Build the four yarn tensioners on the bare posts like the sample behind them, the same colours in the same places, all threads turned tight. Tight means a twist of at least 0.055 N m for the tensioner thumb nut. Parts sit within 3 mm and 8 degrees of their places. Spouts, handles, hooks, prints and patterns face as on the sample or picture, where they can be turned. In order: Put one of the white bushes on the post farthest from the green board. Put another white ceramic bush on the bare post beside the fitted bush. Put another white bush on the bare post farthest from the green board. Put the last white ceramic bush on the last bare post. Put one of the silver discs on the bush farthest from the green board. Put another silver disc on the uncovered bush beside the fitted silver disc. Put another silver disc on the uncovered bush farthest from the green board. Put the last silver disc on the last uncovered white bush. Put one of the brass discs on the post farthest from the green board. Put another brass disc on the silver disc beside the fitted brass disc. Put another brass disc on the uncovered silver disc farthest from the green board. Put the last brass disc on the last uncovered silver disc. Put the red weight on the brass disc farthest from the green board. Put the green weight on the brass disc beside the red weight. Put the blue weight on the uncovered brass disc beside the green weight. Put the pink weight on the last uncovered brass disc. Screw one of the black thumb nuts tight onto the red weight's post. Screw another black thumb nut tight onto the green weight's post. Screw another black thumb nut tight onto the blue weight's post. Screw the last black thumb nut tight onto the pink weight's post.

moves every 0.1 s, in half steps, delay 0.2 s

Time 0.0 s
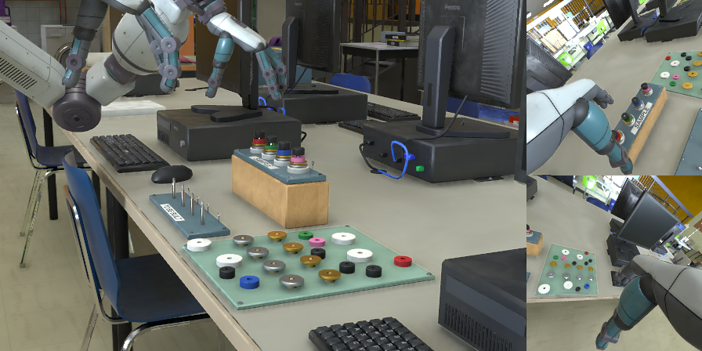C513 R451523508499600501599501485119t521486652i530630654m506630655e363513425 L490544646500600499401500516119t522514652i530370654m506370654e387557700

hold
B501499501
B502496503
B504491506
B507487509
B509482512
B511478515
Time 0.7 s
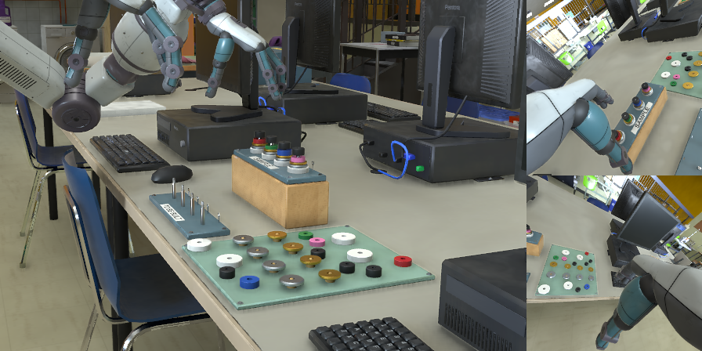C513 R453523508499600500599501486119t521486652i530630654m506630655e367513422 L490544646500600499401500514119t522514652i530370654m506370654e387557698

B513475518
B515472520
B517469522
B518467524
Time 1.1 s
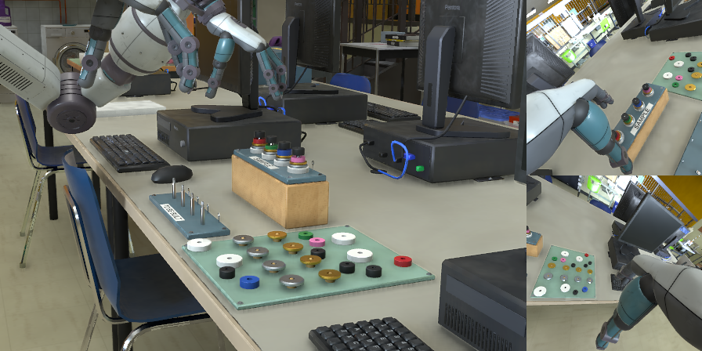C513 R459523505499600500600501491119t521486652i530630654m506630655e378513415 L491544645500600499400500510119t522514652i530370654m506370654e384557692

B519465526
B520463527
B520461527
B520461527
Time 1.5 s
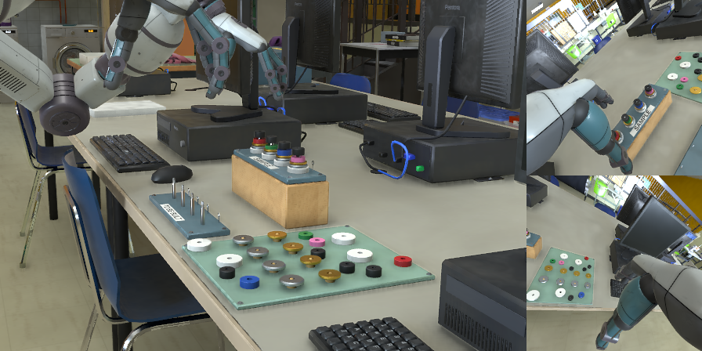C513 R469523502499600500600501497119t521486652i530630654m506630655e391513409 L491544644500600499400500504119t522514652i530370654m506370654e382557685

B521461528
B521462528
B520463527
B519465525
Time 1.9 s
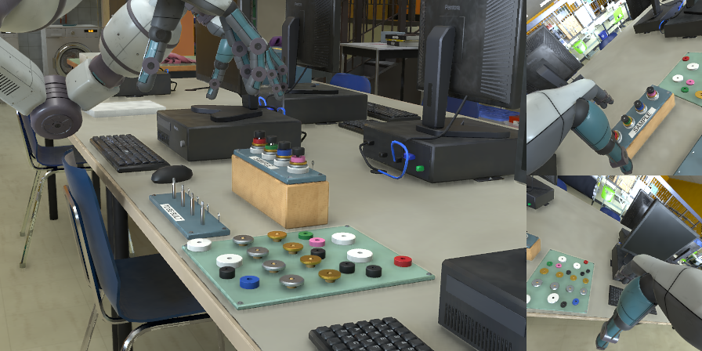C513 R481523499499600500600501505119t521486652i530630654m506630655e411513400 L492544642500600499400500496119t522514652i530370654m506370654e380557674

B518466524
B516468522
B515471521
B513475518
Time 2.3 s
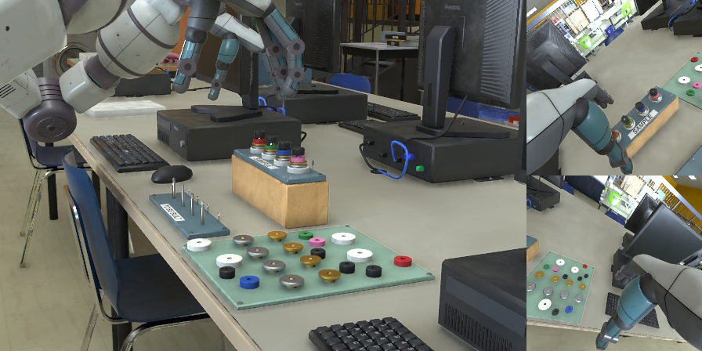C513 R493523497499600500599501513119t521486652i530630654m506630655e431513393 L493544641500600499401500488119t522514652i530370654m506370654e379557665

B512479516
B509482513
B507486510
B505490506
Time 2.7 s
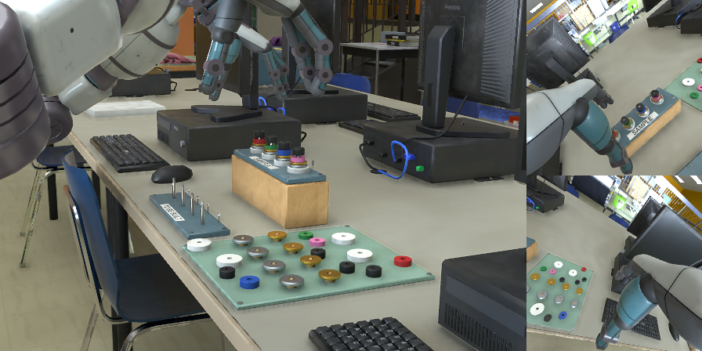C513 R502523496499600500598501519119t521486652i530630654m506630655e447513389 L493544640500600499402500482119t522514652i530370654m506370654e378557656

B503495503
hold
hold
hold
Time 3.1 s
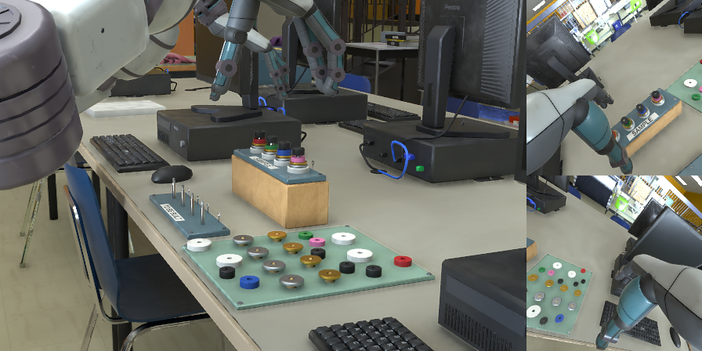C513 R504523496499600500598501520119t521486652i530630654m506630655e451513388 L494544639500600499402500480119t522514652i530370654m506370654e378557654

hold
hold
hold
hold
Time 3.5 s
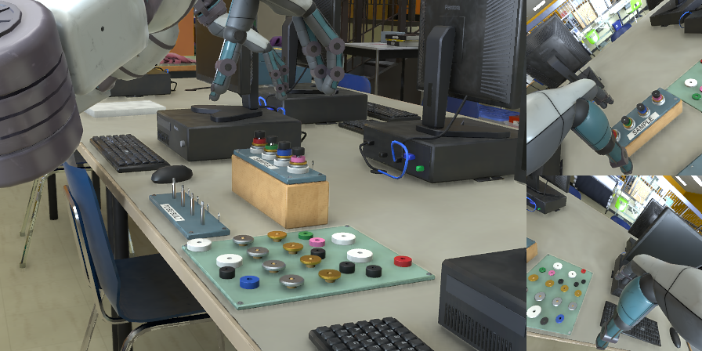C513 R504523497499600500598501520119t521486652i530630654m506630655e451513388 L493544640500600499402500480119t522514652i530370654m506370654e378557655

hold
Lm500501500
Li498500500m500518500
Li495500500m501557481
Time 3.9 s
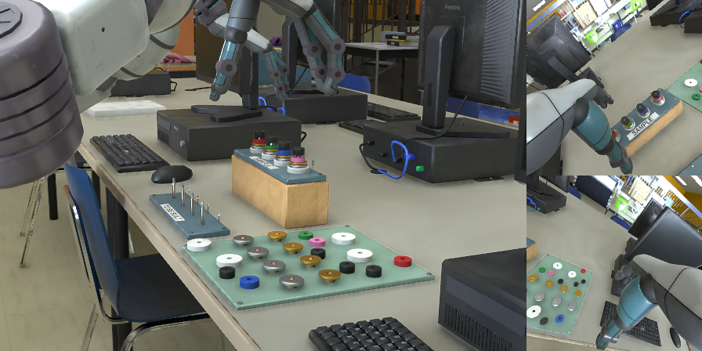C513 R504523496499600500598501520119t521486652i530630654m506630655e451513388 L493544640500600499402500480119t522514652i530370654m506370654e378557655

Li493500499m502567457
Li494500499m502552443
Lm502522457
hold
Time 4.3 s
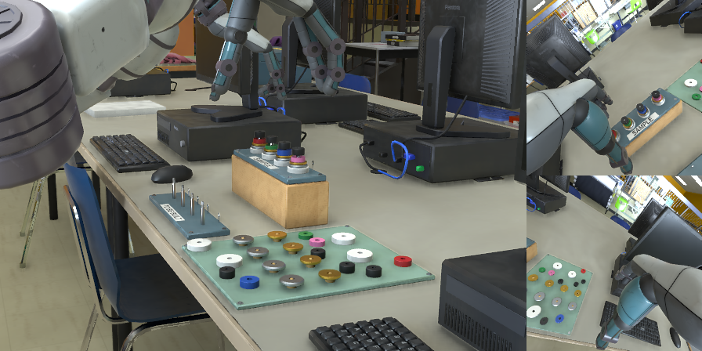C513 R504523496499600500598501520119t521486652i530630654m506630655e451513388 L493544640500600499402500480096t522514652i525371653m506424637e378557655

hold
Lm500500498
Lm500500499
hold
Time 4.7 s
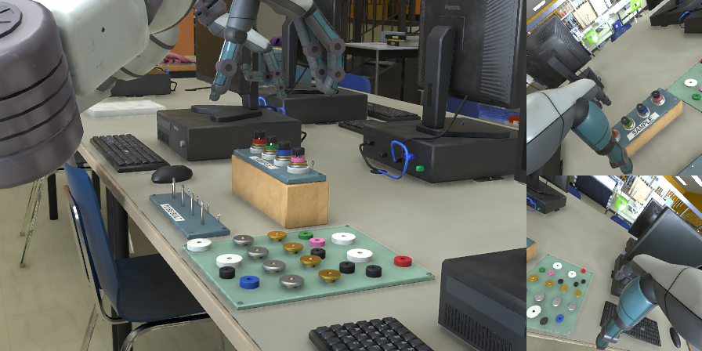C513 R504523496499600500598501520119t521486652i530630654m506630655e451513388 L493544640500600499402500480086t522514652i522371653m508445593e378557655

L502500496500502500500
L508500489500506500500
L517500477500512500500e511488504
L526500464502518501500e516480509
L535498453503526499500e522474510
L539500441501532498500e526470510
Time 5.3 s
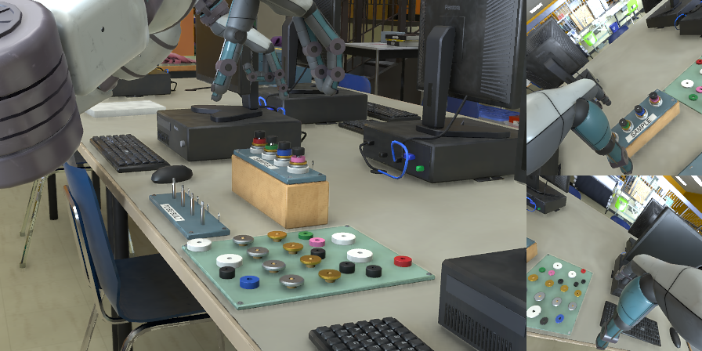C513 R504523496499600500598501520119t521486652i530630654m506630655e451513388 L496544636500600499401500487086t522514652i522371653m508445593e381555655

L541502433501534498500e529464514
L543504430501538498500e532458513
L543506425500540500500e534454514
L540506426498540499500e534448514
